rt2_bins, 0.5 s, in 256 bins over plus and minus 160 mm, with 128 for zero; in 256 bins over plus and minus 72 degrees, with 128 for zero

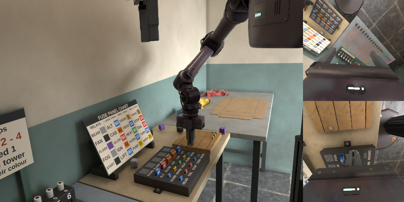R 284 -268 74, 0 0 -100, -80 61 0, 4. L 499 115 515, 0 0 -100, 0 100 0, 110. Base. Camera 578 645 498, -14 -96 -24, -99 16 -5

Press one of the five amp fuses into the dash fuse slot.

0 141 146 121 128 128 128 255 128 128 128 128 128 128 0 128 128 128
